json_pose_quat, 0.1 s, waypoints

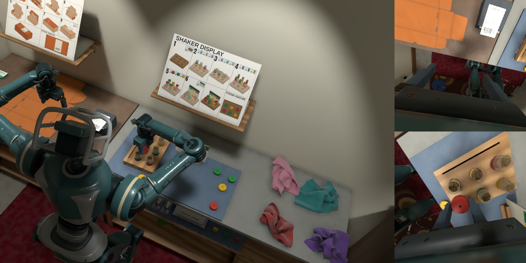R 408 -78 145, 0 1 -100, 98 -19 0, 41. L 332 361 302, 0 0 -100, 0 -100 0, 110. Base. Camera -507 -572 1566, 62 16 -77, 39 -91 12
{"right": {"position": [0.408, -0.078, 0.145], "rotation": [0.003, -0.773, -0.635, -0.001], "gripper": 0.041}, "left": {"position": [0.332, 0.361, 0.302], "rotation": [0.001, 1.000, 0.000, 0.000], "gripper": 0.110}, "base": [0.000, 0.000, 0.000]}

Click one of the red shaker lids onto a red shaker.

{"right": {"position": [0.406, -0.111, 0.127], "gripper": 0.030}, "left": {"position": [0.332, 0.360, 0.302]}}
